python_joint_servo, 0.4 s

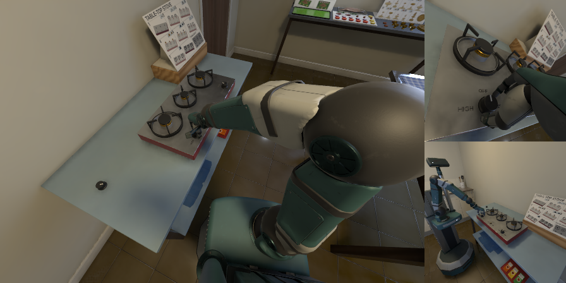R joints -40 6 129 8 5, 405 314 103, -3 4 -100, 80 59 0, 26, tips 15 19 124, 15 75 126, 7 44 66. Torso joints 479. Base. Camera 9 183 658, 54 8 -84, 14 -99 0
arm.servo_j([-0.701, 0.112, 2.249, 0.133, 0.081])
arm.gripper.move(0.026)
arm.move_thumb(0.015, 0.019, 0.124)
arm.move_index(0.015, 0.075, 0.126)
arm.move_middle(0.007, 0.044, 0.066)
torso.move(0.479)
base.move(0.000, 0.000, 0.000)

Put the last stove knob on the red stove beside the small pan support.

arm.servo_j([-0.708, 0.063, 2.229, 0.202, 0.080])
arm.move_thumb(0.015, 0.018, 0.124)
arm.move_index(0.015, 0.075, 0.125)
arm.move_middle(0.006, 0.044, 0.073)
